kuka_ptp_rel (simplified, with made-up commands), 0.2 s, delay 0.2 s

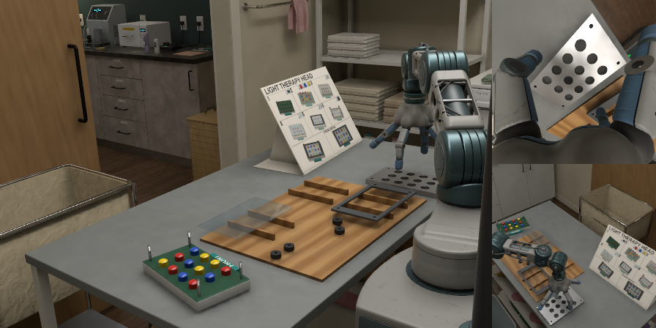R joints 77 -22 54 50 0 77 -144, 398 -584 87, 0 0 -100, 1 100 0, 146, tips 0 -83 158, 124 0 138, 0 82 158, -124 0 138. Torso joints 580. Base. Camera -276 959 634, 61 -73 -32, -78 -63 -5

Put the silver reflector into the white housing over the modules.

PTP_REL {A1 0.25, A2 -0.40, A3 0.98, A4 1.34, A5 0.07, A6 -2.36, A7 0.08}
GRIP(146.6)
